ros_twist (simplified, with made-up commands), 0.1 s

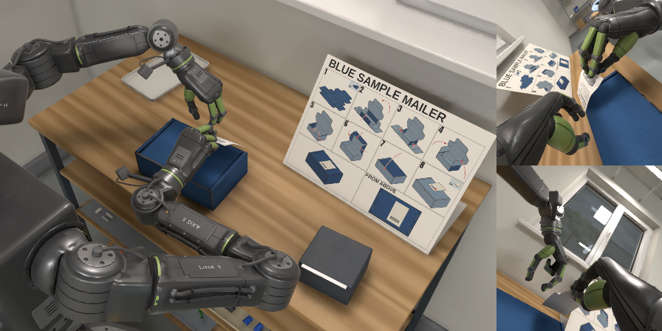R 497 -94 169, 88 6 -48, 48 2 88, 0, tips 15 40 124, 23 49 125, 6 52 125, -10 43 56, -22 42 50. L 574 -14 132, 1 0 -100, -13 99 0, 30, tips 15 -25 124, 24 -69 125, 6 -69 125, -10 -40 66, -21 -39 59. Base. Camera -131 -680 999, 54 41 -73, 60 -80 0

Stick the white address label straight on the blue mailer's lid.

right_twist: {linear: {x: -0.027, y: 0.136, z: -0.028}, angular: {x: 0.00, y: 0.00, z: 0.00}}
right_gripper: {position: 0.000}
right_thumb: {thumb_x: 0.000, thumb_y: 0.000, thumb_z: 0.000}
right_index: {index_x: 0.000, index_y: 0.000, index_z: 0.000}
right_middle: {middle_x: 0.000, middle_y: 0.000, middle_z: 0.000}
right_ring: {ring_x: 0.000, ring_y: 0.000, ring_z: 0.000}
right_little: {little_x: 0.000, little_y: 0.000, little_z: 0.000}
left_twist: {linear: {x: 0.000, y: 0.000, z: 0.000}, angular: {x: 0.00, y: 0.00, z: 0.00}}
left_gripper: {position: 0.030}
left_thumb: {thumb_x: 0.000, thumb_y: 0.000, thumb_z: 0.000}
left_index: {index_x: 0.000, index_y: 0.000, index_z: 0.000}
left_middle: {middle_x: 0.000, middle_y: 0.000, middle_z: 0.000}
left_ring: {ring_x: 0.000, ring_y: 0.000, ring_z: 0.000}
left_little: {little_x: 0.000, little_y: 0.000, little_z: 0.000}
cmd_vel: {linear: {x: 0.000, y: 0.000}, angular: {z: 0.00}}
